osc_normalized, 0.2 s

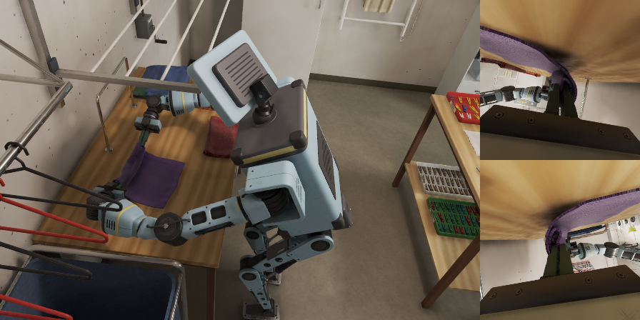R 649 -184 856, 6 92 -40, -100 7 0, 3. L 661 67 847, -1 -91 -41, 100 -2 1, 5. Base. Camera 127 1046 1994, 4 -73 -69, -99 -12 6

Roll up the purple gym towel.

[0.003, -0.003, 0.005, 0.000, 0.000, 0.000, 0.90, 0.000, 0.000, 0.000, 0.000, 0.000, 0.000, 0.94, 0.000, 0.000, 0.000]
